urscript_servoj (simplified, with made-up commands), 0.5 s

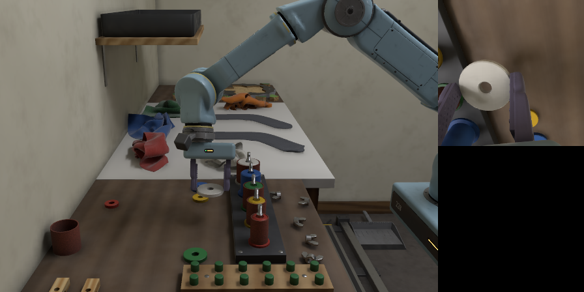R joints -3 47 -3 79 10 64 61, 672 84 84, 3 34 -94, 100 -6 0, 55. Torso joints 468. Base. Camera 635 910 444, -1 -95 -32, -100 1 0
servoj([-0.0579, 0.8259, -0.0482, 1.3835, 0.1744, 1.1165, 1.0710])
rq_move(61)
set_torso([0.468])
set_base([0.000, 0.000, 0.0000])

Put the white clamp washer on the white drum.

servoj([0.1209, 0.6150, -0.0949, 1.6207, 0.1913, 1.1337, 0.9651])
rq_move(95)
